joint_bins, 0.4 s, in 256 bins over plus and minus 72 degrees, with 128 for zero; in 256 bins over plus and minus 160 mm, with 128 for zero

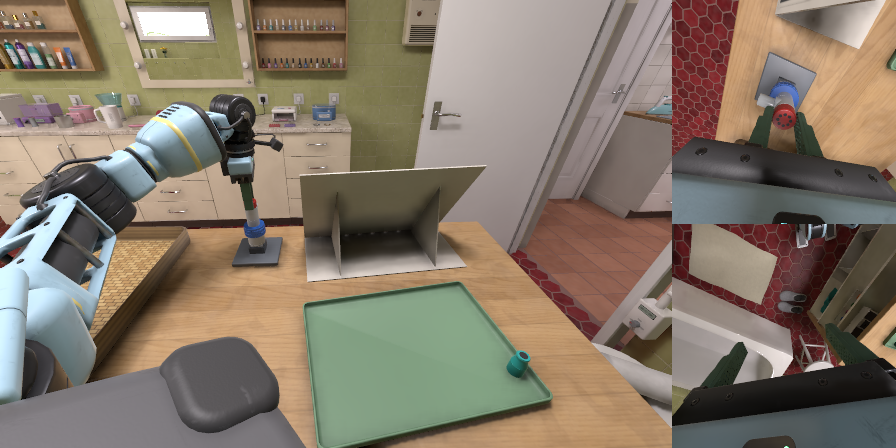R joints 25 123 24 126 127 -85 42, 355 -336 255, 0 0 -100, 0 100 0, 110. L joints 113 81 -67 71 -97 106 -41, 433 664 165, 0 0 -100, -50 -87 0, 30. Torso joints 376. Base. Head 48 32. Camera 185 67 480, 57 63 -53, 74 -67 0

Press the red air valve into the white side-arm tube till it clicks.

128 128 128 128 128 128 128 255 128 128 128 128 128 128 128 108 128 128 128 128 128 128
